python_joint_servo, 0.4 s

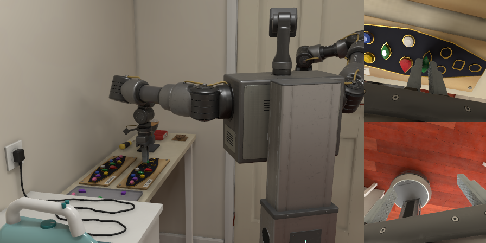R joints 123 39 -123 106 -73 21 153, 514 -320 223, 0 0 -100, 0 -100 0, 110. L joints 94 45 -113 82 -71 6 10, 560 415 55, 0 0 -100, 90 -45 0, 13. Torso joints 720. Base. Camera -1220 582 679, 95 -18 -24, -19 -98 -2
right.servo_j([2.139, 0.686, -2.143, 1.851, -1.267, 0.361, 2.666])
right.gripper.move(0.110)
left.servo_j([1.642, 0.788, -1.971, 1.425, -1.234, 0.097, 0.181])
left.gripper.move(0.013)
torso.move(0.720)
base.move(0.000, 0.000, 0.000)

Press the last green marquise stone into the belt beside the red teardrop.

right.servo_j([2.139, 0.685, -2.144, 1.850, -1.267, 0.361, 2.665])
left.servo_j([1.632, 0.783, -1.971, 1.416, -1.221, 0.096, 0.212])
left.gripper.move(0.000)
